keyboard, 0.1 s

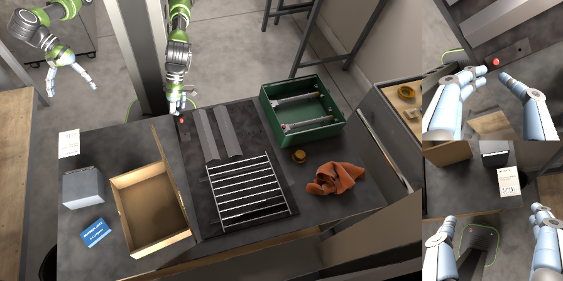R -497 763 662, 10 87 -49, -98 0 -21, 126, tips 0 -75 146, 12 74 147, -12 74 147. L -127 880 662, 2 100 0, -28 0 -96, 20, tips 0 19 146, 12 -18 146, -12 -19 147. Base. Camera 982, 0 86 51, 100 0 0

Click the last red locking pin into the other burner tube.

-
